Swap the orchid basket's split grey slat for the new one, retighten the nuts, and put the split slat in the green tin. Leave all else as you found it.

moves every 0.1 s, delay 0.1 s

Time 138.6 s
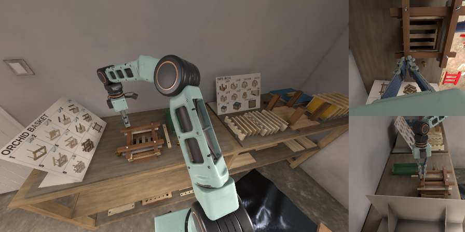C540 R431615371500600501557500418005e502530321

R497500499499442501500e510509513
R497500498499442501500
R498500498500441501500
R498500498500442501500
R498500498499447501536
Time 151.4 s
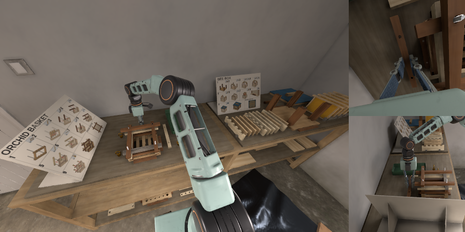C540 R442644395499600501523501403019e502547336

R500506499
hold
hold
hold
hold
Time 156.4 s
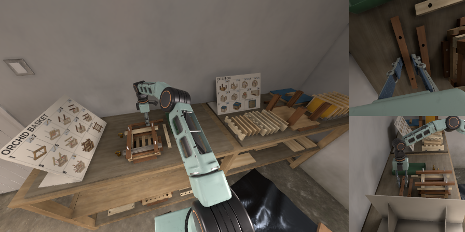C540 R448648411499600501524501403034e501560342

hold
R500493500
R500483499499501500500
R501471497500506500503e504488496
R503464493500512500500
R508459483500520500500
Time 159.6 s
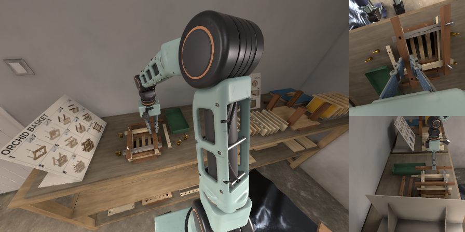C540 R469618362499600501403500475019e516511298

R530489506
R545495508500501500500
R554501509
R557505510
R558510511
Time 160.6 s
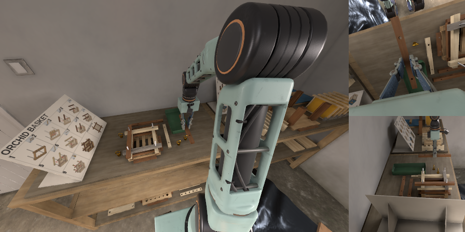C540 R519621372499600500403499476019e529510295

R540539507
R530542505
R518538503
R507529501
R502520500
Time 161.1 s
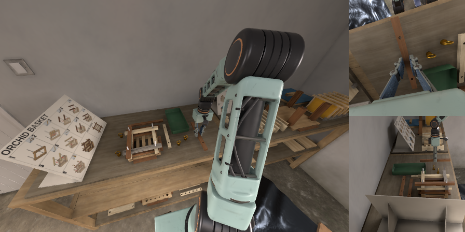C540 R538642375499600500403499476019e538516308

R500513500500501500515
R500506500
hold
R500500500
hold
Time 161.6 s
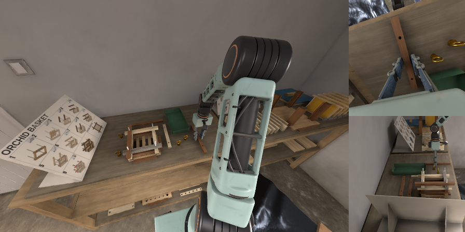C540 R539648376499600501403500477034e539519312

hold
R500492500
R499482500
R493471499500499500503
R484465497
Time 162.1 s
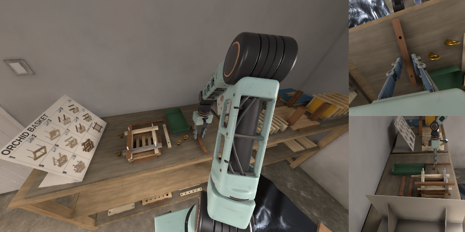C540 R538643375499600500403500477034e538517309

R469465495500500500500
R457468492
R449474490
R446479489
R445484490
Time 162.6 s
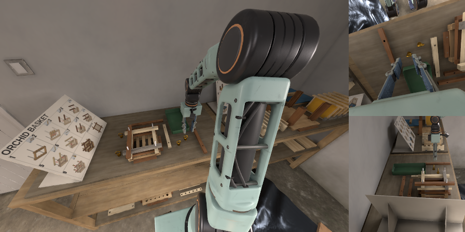C540 R517626371500600501403500476037e530511298

R444486490
R443488489
R442491489500499501500
R443494489
R442495489
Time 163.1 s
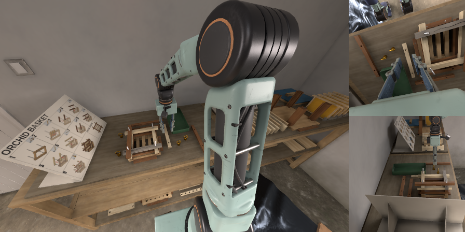C540 R486619365499600501403500476037e522509294

R443496488
R443498488500499500500
R442500489
R442502489
R447506489
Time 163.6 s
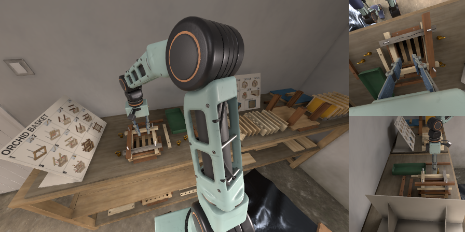C540 R454618358500600501403500475037e511513299

R453509490e479513515
R467513494
R483516497
R494516499
R499513500500500501463
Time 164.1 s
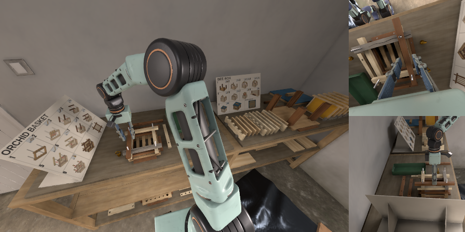C540 R435624354500600500403500475037e501519306

R501508500
hold
hold
hold
hold
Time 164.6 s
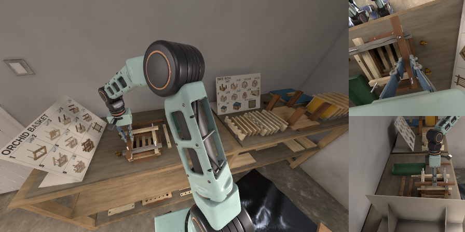C540 R435627354499600500403499475019e500520307

hold
hold
R500491500
R500481500
R500475500
R498475500
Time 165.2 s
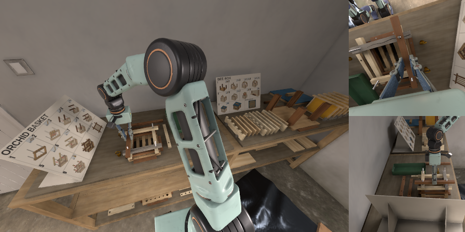C540 R435623354499600501403499475019e501519306

R491480499
R481488498
R466501495
R454514493
R452528493501501500500
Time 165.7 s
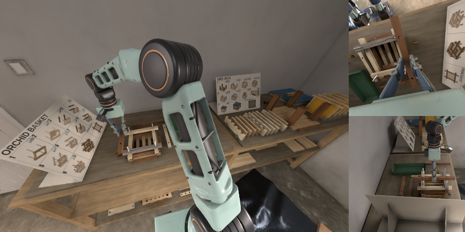C540 R427615353499600500403499475019e497520306

R455539494
R464548495
R474551496
R486544497500501501500
R495535499
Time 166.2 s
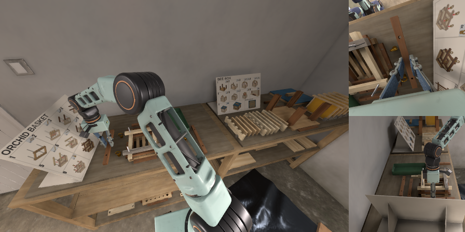C540 R405636349500600500403500476019e479536312

R500524500
R500514500501500501515
R500506500
hold
hold
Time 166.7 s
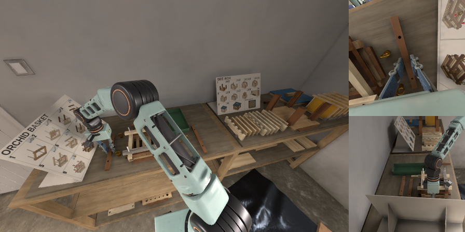C540 R404648349499600501403500477027e475540314

hold
hold
R500492500
R500482500
R501470500500504500503
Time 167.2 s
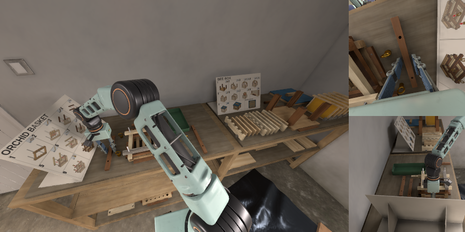C540 R404646349499600501403499477034e476540314

R505464500499509500500e511486494
R515457498500518500500e518477490
R528454497500527500500
R539460494500532500500
R547469493499536499500
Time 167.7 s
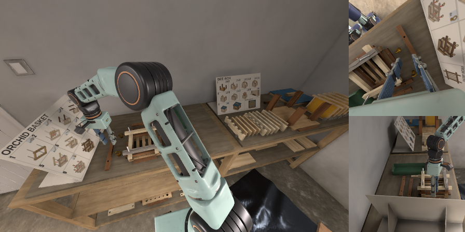C540 R413624348498600501400498509037e485528308

R553477492499539499500
R556485491499540500500
R558494491499541500500
R557502492499541499500
R549513493499540499500
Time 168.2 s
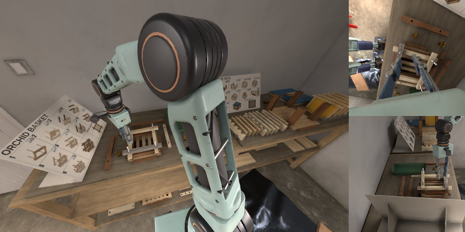C540 R443615343498600501434498575037e503512292

R539523494499536499500
R523528496499524499500
R508527499500511499500
R501522500
R500515500500500499463
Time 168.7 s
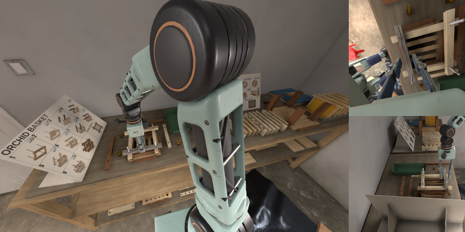C540 R457628341499600501474499597037e508509288

R501508500500500500500
R500502500
hold
hold
hold
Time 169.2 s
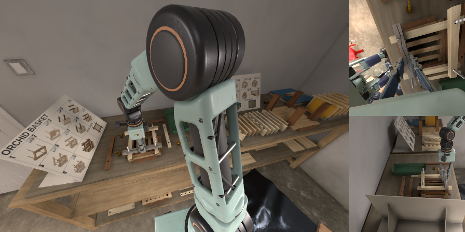C540 R457631341499600500474499597019e506510290

hold
hold
R500491500
R500482500
R500477500
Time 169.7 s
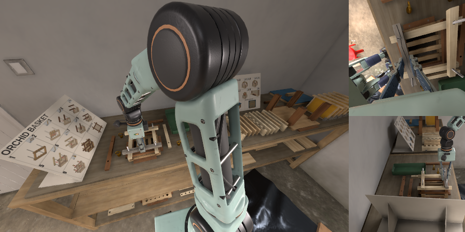C540 R457628341499600501474499597019e507510289

R500476500
R500475501
R501477502500498500500
R506481510500490500500
R513485521500481499500
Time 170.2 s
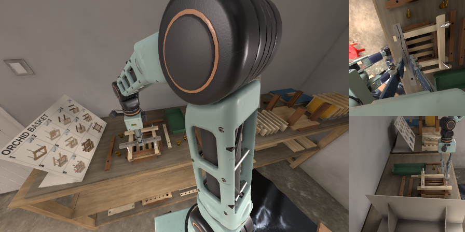C540 R457615342499600501471499596019e511507284

R520491534499476499500
R526495544500473500500
R529499548500473500500
R531501550501473500500
R530504550501474500500
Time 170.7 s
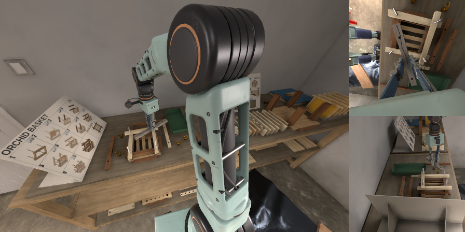C540 R470612364499600500430500572019e512510292

R530506550501474500500
R529509549501474500500
R530511549501474500500
R530514549501475500500
R529517548501475500500
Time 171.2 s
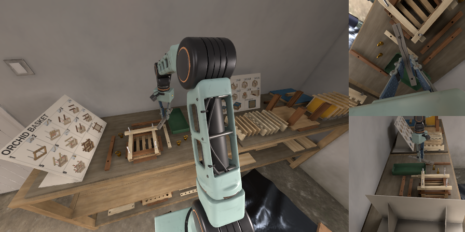C540 R486616391499600500405499530019e514518311

R527523547501474500500
R526527544501474500500
R521531535501477500500
R515532525502480500500
R508526514502486500500
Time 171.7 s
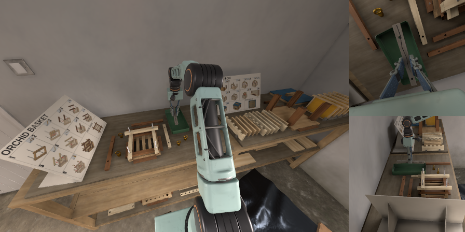C540 R500630414499600499401499484019e520536331

R502518505501492500500
R499509501
hold
hold
hold
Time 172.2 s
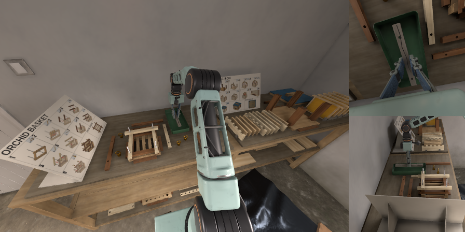C540 R501637417499600500403499474019e521540336

hold
R500507501
R501515501
R501520502500501500500
R501519501
R501515501
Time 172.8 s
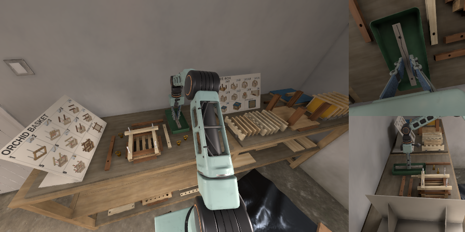C540 R502642417499600500403499475019e521543337

R501511501500500500515
R500506500
hold
hold
hold
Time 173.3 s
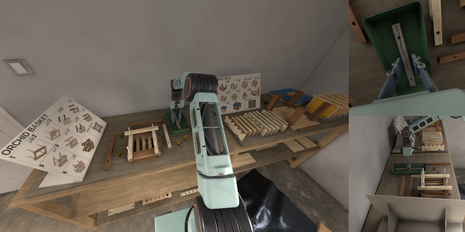C540 R502647418499600500403499475034e521545339

hold
R500492500500501500504
R499483498
R495477490
R490477478e502476482
R484482464
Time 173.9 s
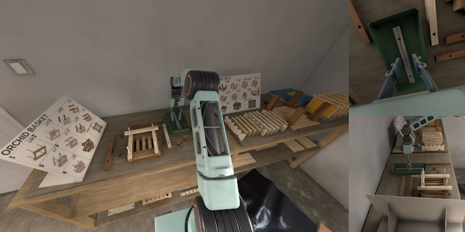C540 R501641416499600500403500476038e521541336

R480488452
R476494447
R478499449
R482505457
R486510468
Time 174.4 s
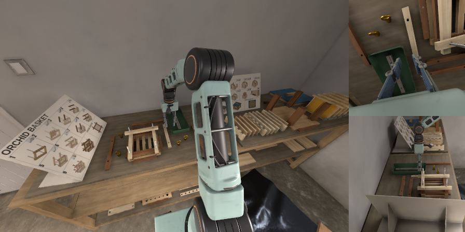C540 R490636391500600501403500476038e519523319

R492513482
R498513494
R500509500
hold
hold
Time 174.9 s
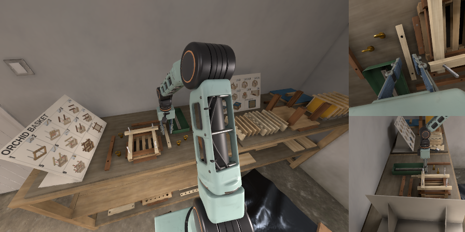C540 R486641381500600501403500476038e517522316

hold
hold
R501500493
R501500486
R502501484
R502504486500499500500
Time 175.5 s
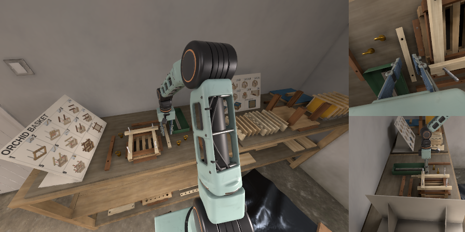C540 R487642378499600500403500476038e517520314

R501508491
R500511496
R500512499
R500510500
R500506500
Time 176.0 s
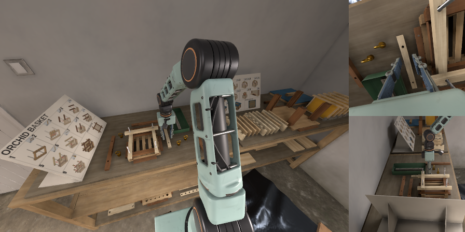C540 R487646374500600500403500475038e517520314

hold
hold
R500500500500500500462
hold
hold
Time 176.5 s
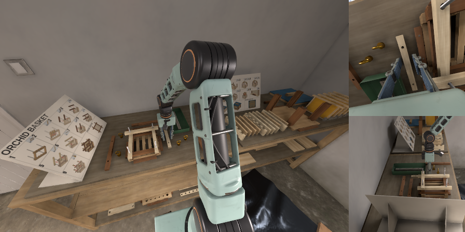C540 R487648374500600500403500475035e517521315

hold
hold
hold
hold
hold
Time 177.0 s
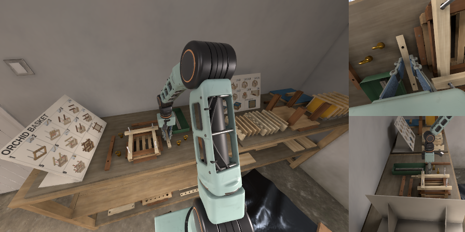C540 R487648374500600500403500475019e517521315

R500489500
R500476501
R500460501
R499450499500502500500
R492447493500513500500
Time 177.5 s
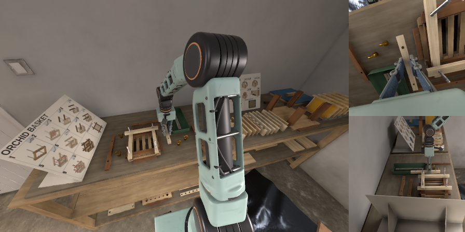C540 R487635374499600501403500475019e518517309

R484451486499526500500
R474460477499534500500
R466470470499538500500
R462480465499540500500
R460487463500541500500
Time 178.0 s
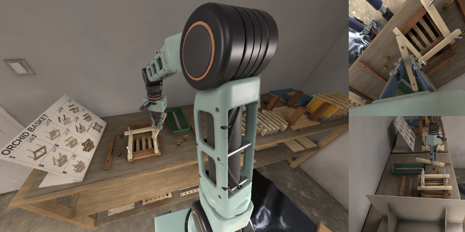C540 R474612363499600501405499531019e516510294

R460493464500541500500
R461499465499540500500
R465505468499539501500
R470510472500537501500
R480513482500528501500
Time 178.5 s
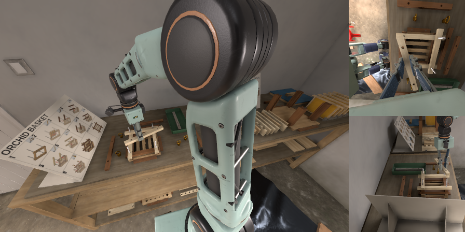C540 R454611343500600501453499588019e511508285

R490513491499518500500
R497507498499509500500
R500502500
hold
hold
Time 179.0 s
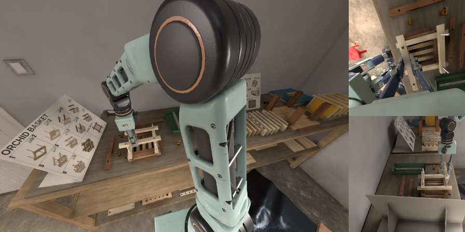C540 R450615340500600500475500597019e508509286

R500500500
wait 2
R500502499
R501504499500501500500
R501505499
R500505500
R500504500
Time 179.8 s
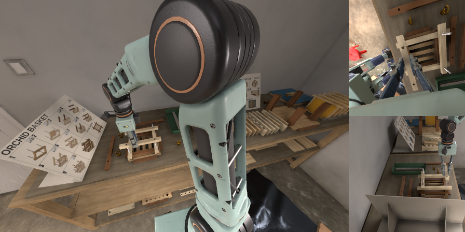C540 R450617339500600500475500597019e508509286

R500504500
hold
hold
hold
R500508500
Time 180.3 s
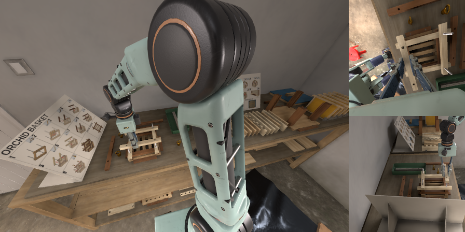C540 R450619339500600500475500597019e508509287

R500517500
R500522500
R500522500
R500518500
R500513500501500501515
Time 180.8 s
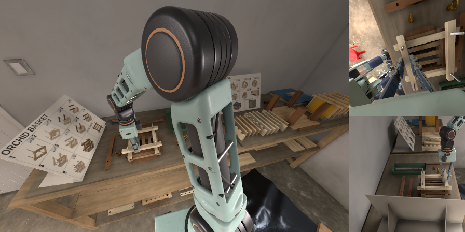C540 R450628339500600500475500597019e505511290

R500507499
R500502499500500500500
hold
hold
hold
R500492500
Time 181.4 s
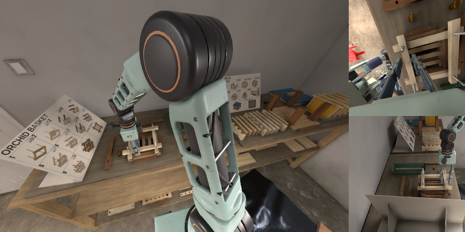C540 R450631339499600500475499597034e504511291

R499482501500499500504
R496474501500492500500
R489471503500482500500
R474471506500471500500
R459476509500461499500e487510519
